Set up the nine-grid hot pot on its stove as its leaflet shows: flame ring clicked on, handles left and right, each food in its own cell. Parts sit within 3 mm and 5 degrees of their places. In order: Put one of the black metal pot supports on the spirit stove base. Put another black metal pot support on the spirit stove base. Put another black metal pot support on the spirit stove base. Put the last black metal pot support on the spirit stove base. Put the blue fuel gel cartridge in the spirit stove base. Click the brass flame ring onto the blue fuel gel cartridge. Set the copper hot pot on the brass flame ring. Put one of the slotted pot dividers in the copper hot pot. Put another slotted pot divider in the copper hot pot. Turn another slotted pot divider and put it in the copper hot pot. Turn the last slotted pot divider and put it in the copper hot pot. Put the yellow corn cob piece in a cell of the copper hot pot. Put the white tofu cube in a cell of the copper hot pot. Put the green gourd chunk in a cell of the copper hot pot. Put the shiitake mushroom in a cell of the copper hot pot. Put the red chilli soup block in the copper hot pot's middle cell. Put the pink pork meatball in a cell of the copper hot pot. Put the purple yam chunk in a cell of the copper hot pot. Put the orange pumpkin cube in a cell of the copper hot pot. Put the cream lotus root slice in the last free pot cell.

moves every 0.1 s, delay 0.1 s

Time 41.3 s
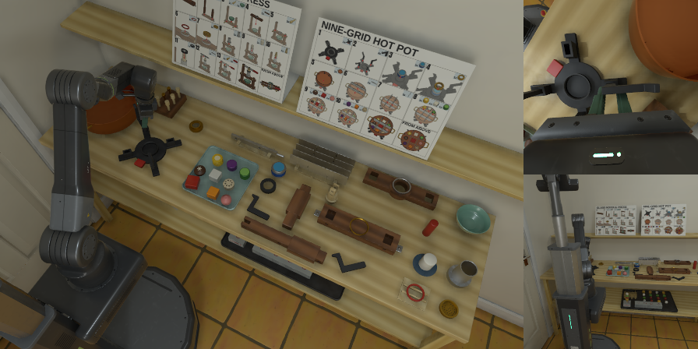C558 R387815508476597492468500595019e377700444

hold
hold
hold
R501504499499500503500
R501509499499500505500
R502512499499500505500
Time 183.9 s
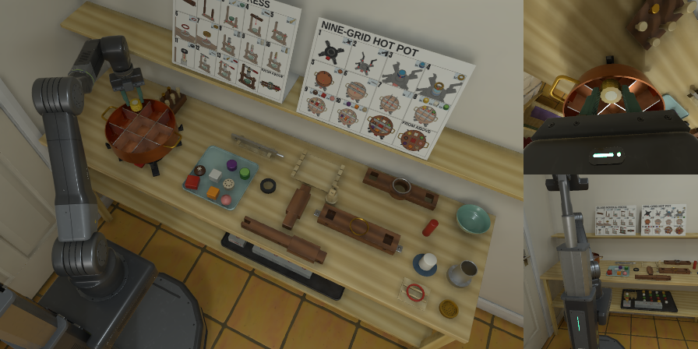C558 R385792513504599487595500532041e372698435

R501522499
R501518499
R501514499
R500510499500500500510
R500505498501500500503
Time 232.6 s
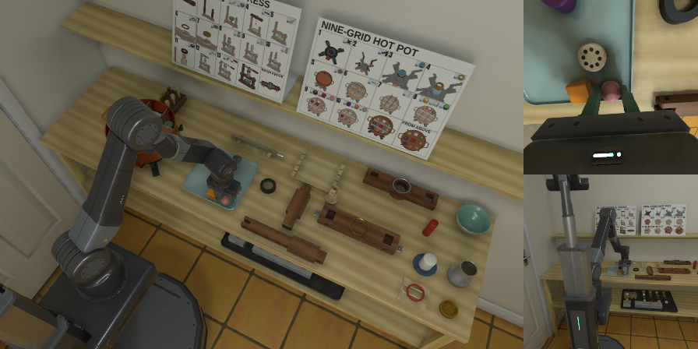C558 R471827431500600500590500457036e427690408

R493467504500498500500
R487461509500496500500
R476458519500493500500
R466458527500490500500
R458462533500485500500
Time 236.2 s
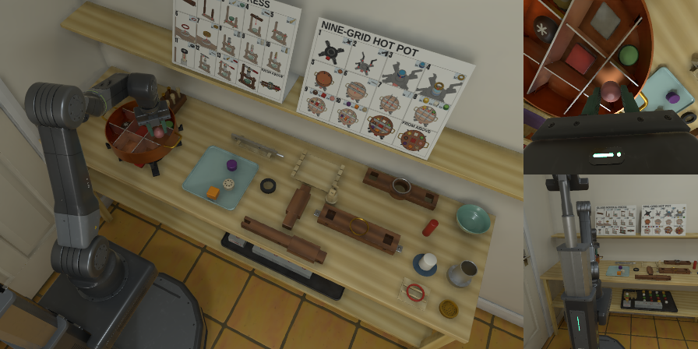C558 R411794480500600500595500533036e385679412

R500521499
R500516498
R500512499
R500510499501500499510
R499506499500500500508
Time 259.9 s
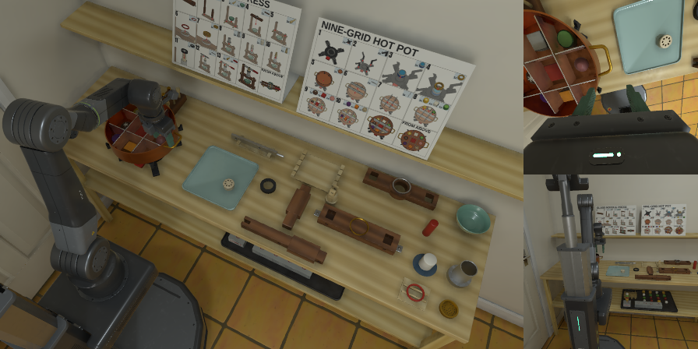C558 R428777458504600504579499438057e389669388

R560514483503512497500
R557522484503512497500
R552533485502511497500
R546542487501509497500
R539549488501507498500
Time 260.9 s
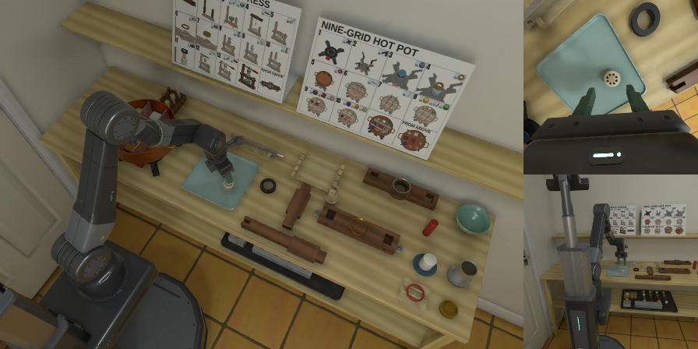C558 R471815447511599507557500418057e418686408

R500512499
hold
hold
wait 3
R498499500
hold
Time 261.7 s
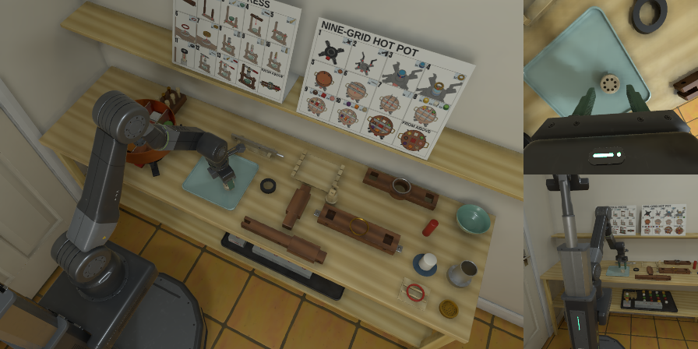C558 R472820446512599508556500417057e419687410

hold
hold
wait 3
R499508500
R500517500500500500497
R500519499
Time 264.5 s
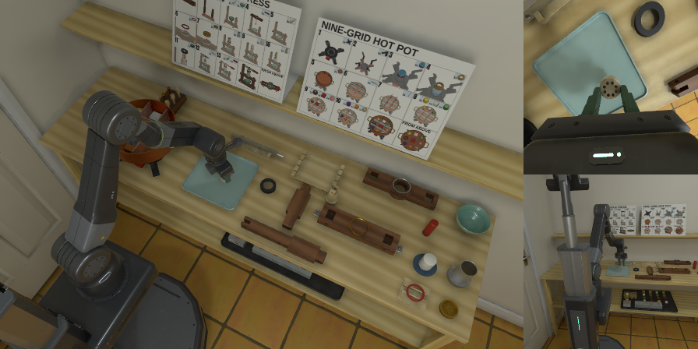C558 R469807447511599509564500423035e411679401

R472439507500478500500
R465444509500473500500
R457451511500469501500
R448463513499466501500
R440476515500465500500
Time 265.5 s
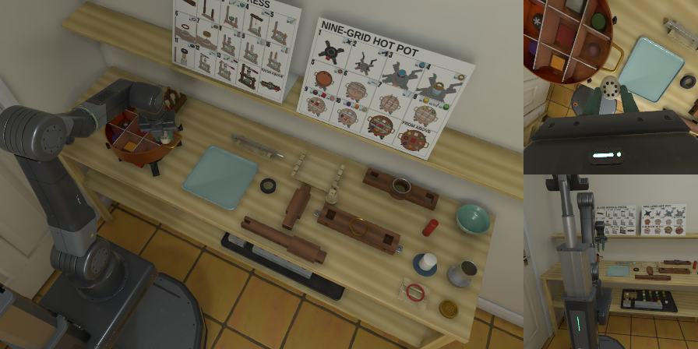C558 R416773461499599514599499515035e383666381

R459528509500488501500
R477533506500493501500
R490528503500496501500
R498517500500498500500
R500507499
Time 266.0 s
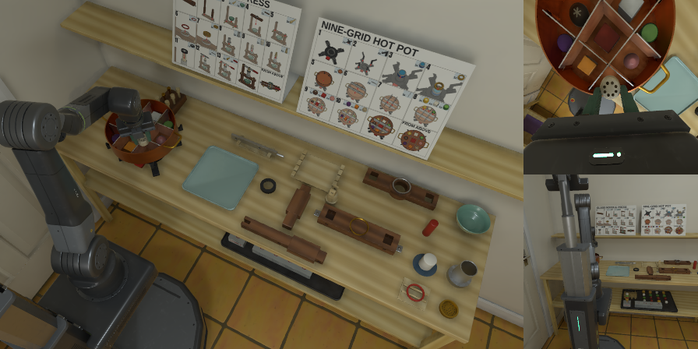C558 R401785465495599513595500532035e381668389

hold
hold
R500499499
hold
hold
R501499499
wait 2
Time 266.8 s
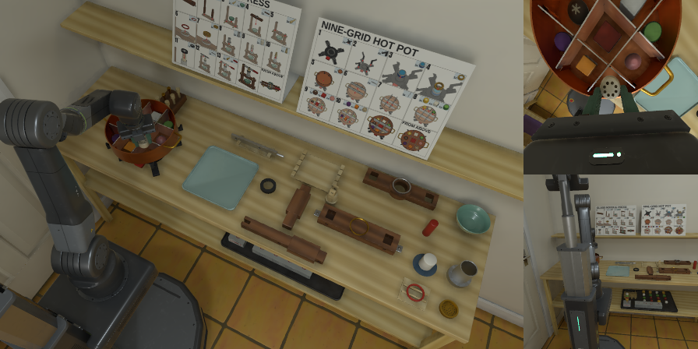C558 R401786464496599513595500532035e381668390

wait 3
R500500499501500501500
R500503498
R500511498501499500500
R500520499
R500524500
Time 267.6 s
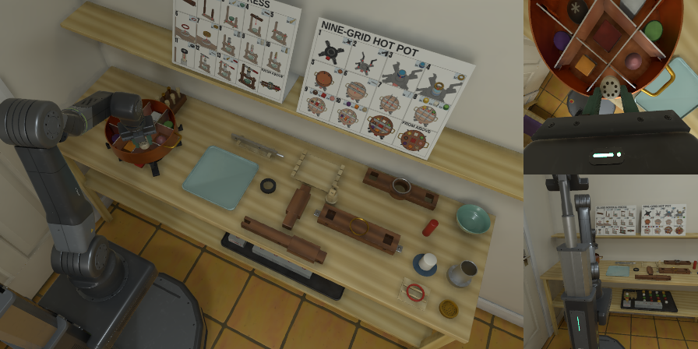C558 R401790464495599514594500533035e381669392

R500525500
R500522499
R500519499
R500514499
R500511499500500500510
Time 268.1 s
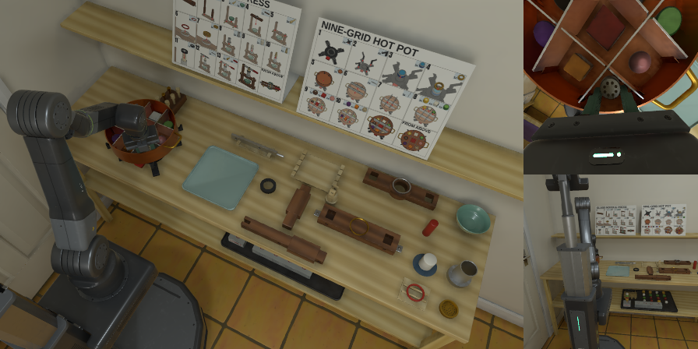C558 R401802464495599514594500533035e382673401

R500505499500500500509
hold
R500500499
hold
hold
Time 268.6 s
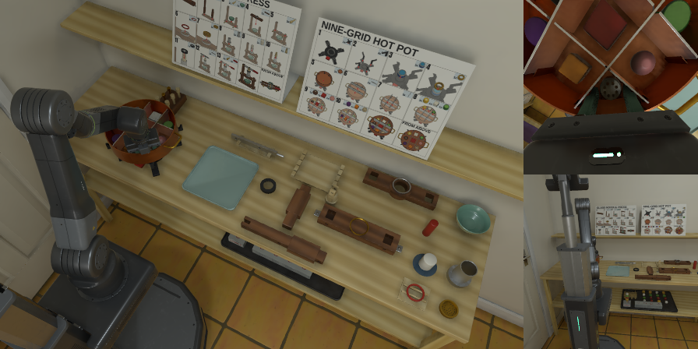C558 R401804464495599514594500533044e382673402

hold
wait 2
R500492499
R500485499
R500481499
R500480499
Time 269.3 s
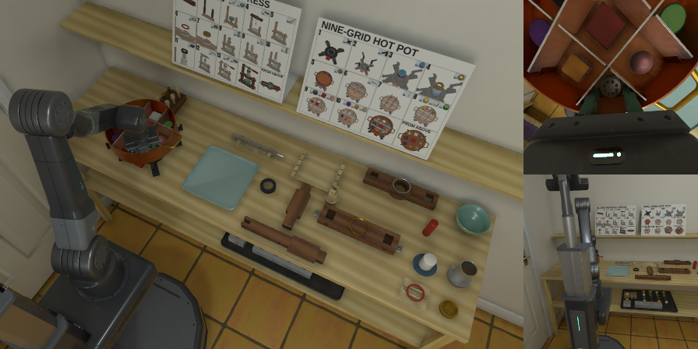C558 R401800464495599514594500533044e382672398

R500480499
R500480499
R500479498
R499477497500500500536
R496475491
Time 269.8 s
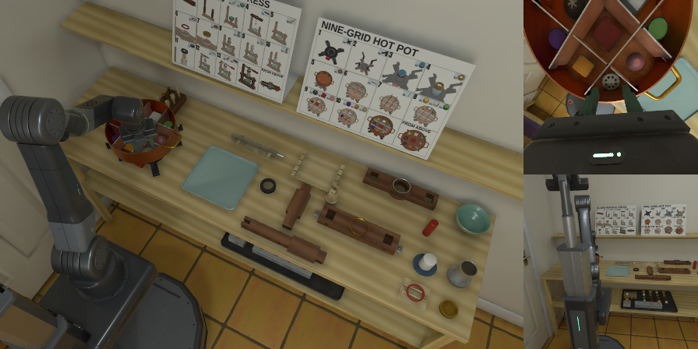C558 R401789464495599514594500533044e381668390

R492472484
R487470473
R482470462
R478472454
R476476451
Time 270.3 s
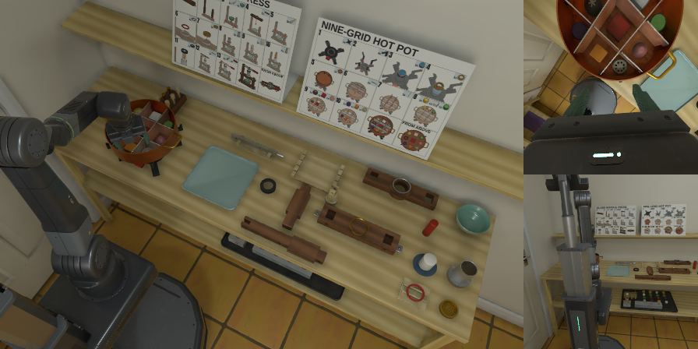C558 R394774451496599514595500533080e378663364

R477481454
R481486460
R486490470
R490493480
R494497490
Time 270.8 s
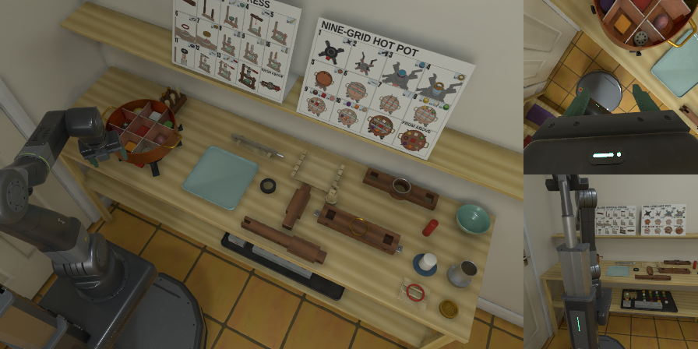C558 R384765430496599514595499533080e380665339

hold
hold
hold
hold
hold
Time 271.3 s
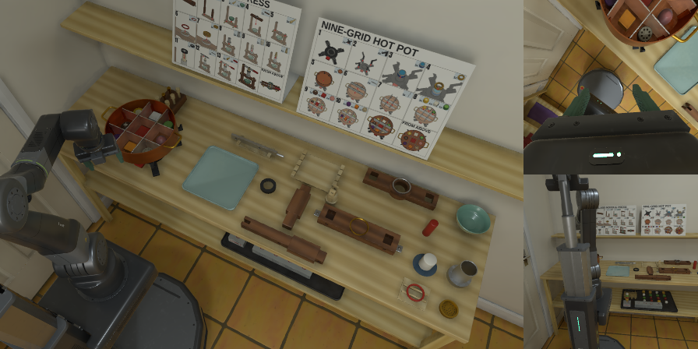C558 R383765428495599514594500533080e380665338

hold
R500500501
hold
hold
hold
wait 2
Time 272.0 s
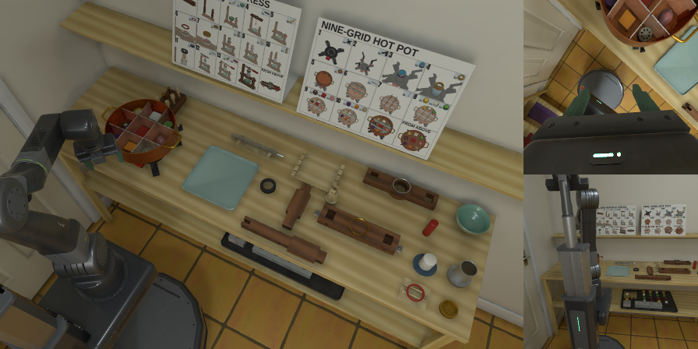C558 R383765428495599514594500533080e380665338

hold
hold
hold
hold
hold
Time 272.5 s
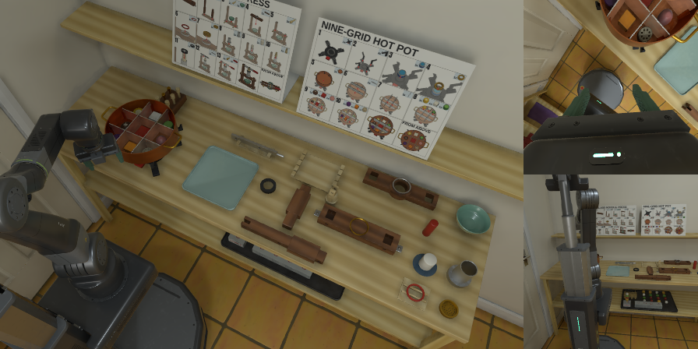C558 R383765428495599514594500533080e380665338

done
